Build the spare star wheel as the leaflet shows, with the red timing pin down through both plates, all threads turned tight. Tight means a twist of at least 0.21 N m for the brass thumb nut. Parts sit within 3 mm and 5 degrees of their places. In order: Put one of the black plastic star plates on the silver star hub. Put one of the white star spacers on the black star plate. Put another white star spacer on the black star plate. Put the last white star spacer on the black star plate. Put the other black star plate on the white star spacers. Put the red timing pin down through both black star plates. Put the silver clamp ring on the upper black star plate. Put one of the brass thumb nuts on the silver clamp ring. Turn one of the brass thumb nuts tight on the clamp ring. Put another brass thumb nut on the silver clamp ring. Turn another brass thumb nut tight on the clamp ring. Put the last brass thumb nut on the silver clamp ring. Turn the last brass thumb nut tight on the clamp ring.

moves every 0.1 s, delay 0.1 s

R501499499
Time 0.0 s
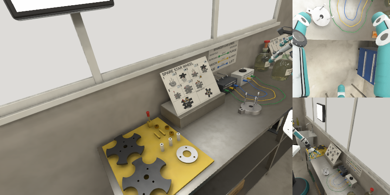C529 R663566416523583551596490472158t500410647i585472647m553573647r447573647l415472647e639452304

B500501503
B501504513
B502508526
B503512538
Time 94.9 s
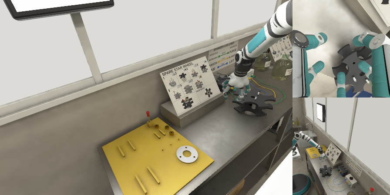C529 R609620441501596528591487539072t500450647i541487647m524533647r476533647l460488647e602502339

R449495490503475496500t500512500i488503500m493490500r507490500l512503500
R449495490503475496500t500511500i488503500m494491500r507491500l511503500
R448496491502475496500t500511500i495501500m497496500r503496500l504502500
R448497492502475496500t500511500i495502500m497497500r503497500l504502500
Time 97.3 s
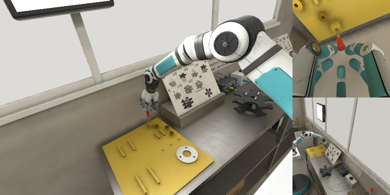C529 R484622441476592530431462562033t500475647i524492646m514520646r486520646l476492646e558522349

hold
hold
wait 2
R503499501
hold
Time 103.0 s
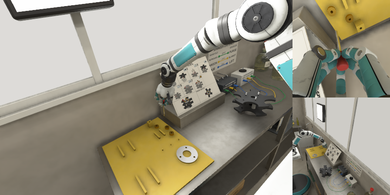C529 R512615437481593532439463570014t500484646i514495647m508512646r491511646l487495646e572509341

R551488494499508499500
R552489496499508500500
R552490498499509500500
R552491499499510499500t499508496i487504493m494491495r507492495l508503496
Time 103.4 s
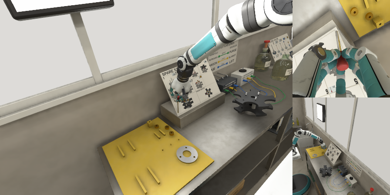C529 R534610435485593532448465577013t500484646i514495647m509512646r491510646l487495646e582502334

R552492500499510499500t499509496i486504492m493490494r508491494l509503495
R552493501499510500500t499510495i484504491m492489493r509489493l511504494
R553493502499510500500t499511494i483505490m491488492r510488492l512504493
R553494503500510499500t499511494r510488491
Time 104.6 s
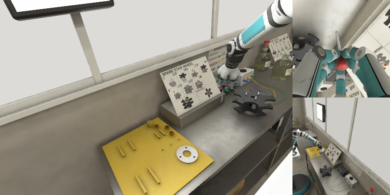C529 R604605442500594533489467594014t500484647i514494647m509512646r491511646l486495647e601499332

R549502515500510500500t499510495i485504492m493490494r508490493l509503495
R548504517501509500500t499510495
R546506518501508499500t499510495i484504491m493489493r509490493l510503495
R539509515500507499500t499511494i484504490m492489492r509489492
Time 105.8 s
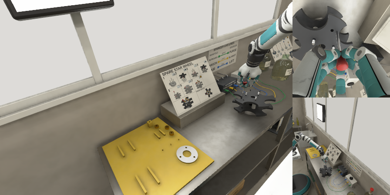C529 R637613454506594533508467594013t500484646i514494647m508512646r491510646l487495646e611507346

Rt499512494
Rt498512493
Rt498512493
R499499498t498512493
R498499498t498512493
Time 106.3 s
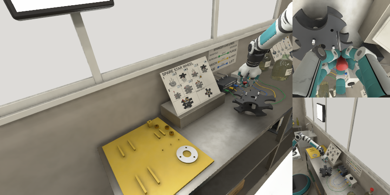C529 R637613454507594532509467594013t500484646i514494647m508512646r491510646l487494647e611507346

Rt498512493
Rt498512493
R500498498t498512493
Rt498512493
R501498498t498512493
R503499497499500499500t498512493
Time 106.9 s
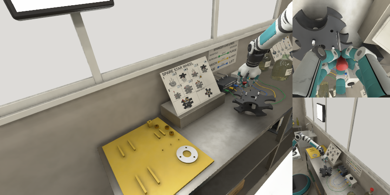C529 R636613454507594532509467594013t500484646i514494647m508512646r491510646l487494647e611507345

R505499496497500498500t498512493
R505499496497500499500t498512493m493488493l512504493
R503500496498500499500t498512493
R502502497499500499500t498512493
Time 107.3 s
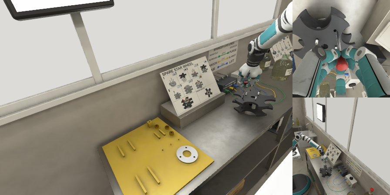C529 R638613453508595529509470595013t500484646i514494647m508512646r491510646l487495647e611508346

R501504498t498512493l512503493
R500504499t498512493
R500504499t498512493
R500504498t498512493
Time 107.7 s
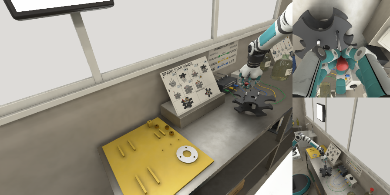C529 R638615453509595528508471595013t500485646i514494647m509512646r491510646l487495647e611508347

R500505498t498512493
R500505499t498512493
R500504499t498512493
R500504499t498512493
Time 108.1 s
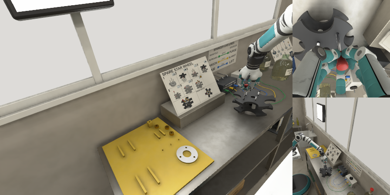C529 R638617453509595528508471595013t500485646i514494647m509512646r491510646l487495647e612509348

R500504498t498512493
R500504498t498512493
R500504499t498512493i482504489
R500504499t498512493
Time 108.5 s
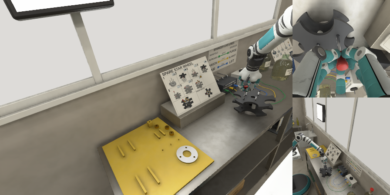C529 R638619453509595528508471595013t500485646i514494647m509512646r491510646l487495647e612509348

R500504499t498512493
R500504498t498512493m492489492
R500504498t498512493
R500504499t498512493
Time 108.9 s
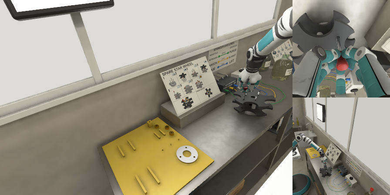C529 R638622453509595528508471595013t500485646i514494647m509512646r491510646l487495647e612510349

R500505499t498512493
R500505499t498512494
R500504498t498512494
R500504498t498512493
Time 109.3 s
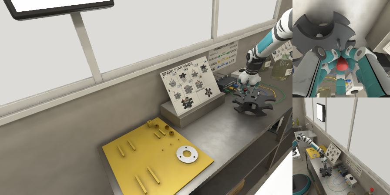C529 R638625453509595528508471595013t500484646i514494647m508512646r491510646l487495647e612511351

R500504499t498512493
R500504499t498512493
R500504499t498512493
R500504498t498512493
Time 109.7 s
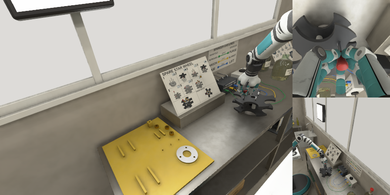C529 R638627453509595528508471595013t500485646i514494647m508512646r491510646l487495647e613512352

R500504498t498512493
R500504498t498512493
R500505499t498512493
R500505499t498512493
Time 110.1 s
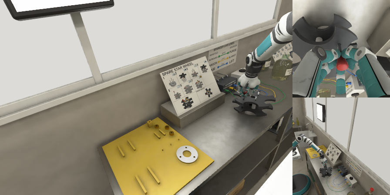C529 R638629453509595528508471595013t500485646i514494647m508512646r491510646l487495647e613513352

R500504499t498512493
R500503498500500500500t498512493
R500504498t498512493
R500505499t498512493
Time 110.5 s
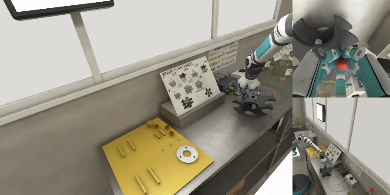C529 R638632453509596528508471595013t500485646i514494647m508512646r491510646l487495647e613514353

R500505499t498512493r510487491
R500504499t498512493i482505488
R500504498t498512493
R500504498t498512493
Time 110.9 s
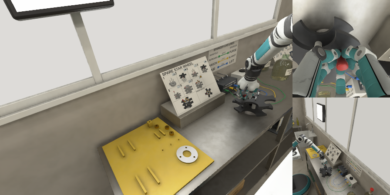C529 R638634453509596528508471595013t500485646i514494647m508512646r491510646l487495647e613515355

R500503499t498512493m493489493
Rt498512493
Rt498512493
Rt498512493
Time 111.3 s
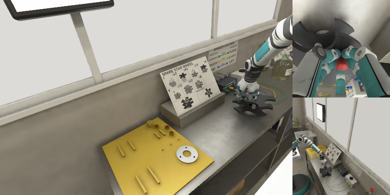C529 R638636453509596528508471595013t500485646i514494646m508512646r491510646l487495647e614515355

Rt498512493l512504493
Rt499506497i490502495m496494497r505493496l506502497
Rt500500501i499500500m500499500r500499500l501500500
R500500499t500499500i501500500m500501500r500501500l499500500
Rm500501500r500501500
R500500498t500500499i500500499m500501499r500501499l499500499
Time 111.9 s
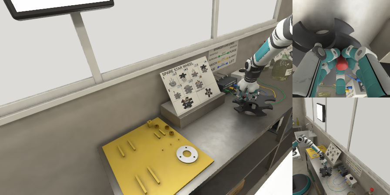C529 R638636453509596528508471595016t500483648i516494647m509513647r490511647l486494647e614515355

R499499498t500499499i501500499m501501499r499501499
R500492498t500495499i505498499m503504499r497504499l495498499
R500482499t500491500i509497500m506507500r495508500l491498500
R495473496500498500500t500489500i511497500m507509500r493511500l489497500
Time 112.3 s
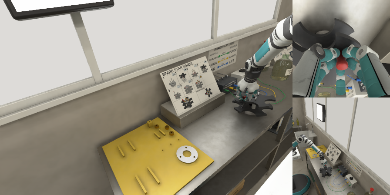C529 R638635453509596528508471595020t500481646i517494646m510514646r489513646l484494646e613515355

R487469489500495499500t500489501i511497501m507510501r493511501l488497501
R476474481500491499500t500489500i511497500m507510500r493511500l488496500
R466486474501486498500t500489500i511497500m507510500r494510500l488496500
R460497469501483498500t500488500i512497500m507510500r494510500l488496500
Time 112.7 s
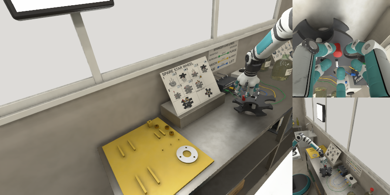C529 R631623447507595529498471596049t500467647i530490647m519526646r480526646l470490646e609506344

R458500468500483498500t500488500i512496500m508510500r493510500l488496500
R459501468500483498500t500488500i512496500m508510500r493510500l488496500
R459502469500482497500t500489500i512496500m507510500r493510500l488496500
R460502469500482497500t500489500i512496500m507510500r493510500l488496500
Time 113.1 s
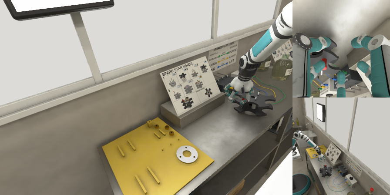C529 R613624434503595532472470591078t500452647i544486647m527537646r473537646l456485647e602500334

R461503470499482498500t500489500i512496500m507510500r493510500l488497500
R462503471499482498500t500488500i512496500m507510500r493510500l488497500
R462504471499482498500t500488500i512496500m507510500r493510500l488496500
R463504472500482498500i509497500m506508500r494508500l491497500
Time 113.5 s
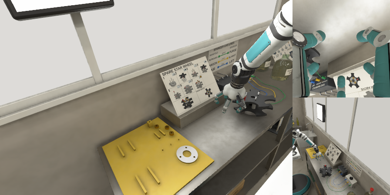C529 R598625423499595531450472582101t500440647i556482647m534547646r466547647l444482647e599497327

R464505472500482498500
R465505473499482498500
R466505474499482498500
R466506474500482498500
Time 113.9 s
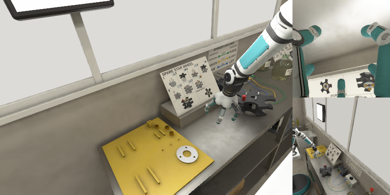C529 R582628410495595530429475566119t500432647i564479647m540555647r460555647l436479647e596495321

R467507475500482498500
R468507475500482498500
R468507476500482498500
R468507476500482498500
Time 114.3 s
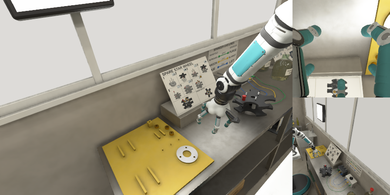C529 R567631399491595528413478544120t500432647i564479647m540555646r460555647l436479647e593494317

R469508475500482498500
R469508476500482499500
R469508477500482499500
R469508477501482498500
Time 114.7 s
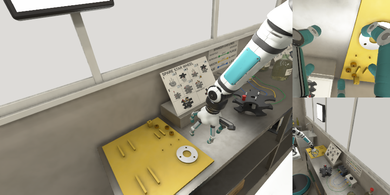C529 R553634389487596526404481519120t500432647i564479647m540555646r460555647l436479647e590495316

R470508477501482498500
R472508478501483499500
R476507481501486500500
R482505486501489500500
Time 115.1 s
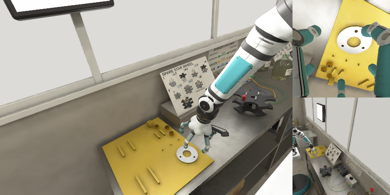C529 R539638379483596523401485492120t500432647i564479647m540555646r460555647l436479647e585495317

R489503490500493500500
R494501495500496500500
R498500498
hold
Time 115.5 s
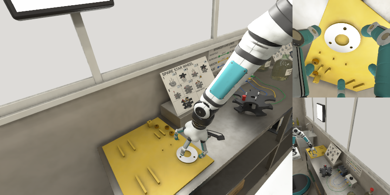C529 R533640375481596522403486480120t500432647i564479647m540555646r460555647l436479647e582496317

hold
hold
hold
R502499501
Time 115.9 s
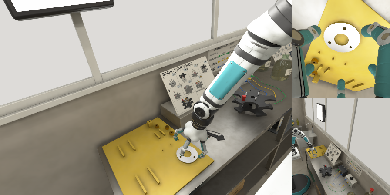C529 R533640375481596522403485480120t500432647i564479647m540555646r460555647l436479647e582496317

hold
R502500501
R502500500
hold
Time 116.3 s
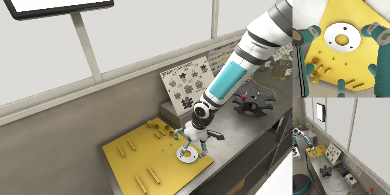C529 R533640375481596522403485480120t500432647i564479647m540555646r460555647l436479647e582496317

hold
R500504502498500498500
R498511504495500496500
R495519506491500493500
R494524508489500491500
